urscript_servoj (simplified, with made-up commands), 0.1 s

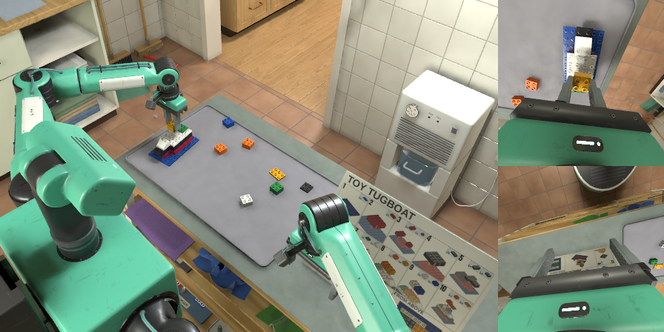R joints 100 65 -77 131 -72 103 -111, 405 -276 255, 0 0 -100, 0 100 0, 110. L joints 94 68 -98 93 91 -85 32, 586 474 105, 1 0 -100, -11 99 0, 31. Torso joints 597. Base. Camera -73 -566 1158, 49 50 -72, 72 -69 1
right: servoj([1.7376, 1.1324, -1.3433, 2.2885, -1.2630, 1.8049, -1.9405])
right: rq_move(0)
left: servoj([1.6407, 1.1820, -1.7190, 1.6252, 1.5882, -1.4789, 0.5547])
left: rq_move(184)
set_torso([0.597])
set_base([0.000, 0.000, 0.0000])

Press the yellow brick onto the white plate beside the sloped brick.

right: servoj([1.7368, 1.1318, -1.3439, 2.2874, -1.2643, 1.8047, -1.9414])
left: servoj([1.6137, 1.2218, -1.7213, 1.6957, 1.5750, -1.4546, 0.6564])
left: rq_move(214)
set_base([0.000, 0.000, -0.0002])
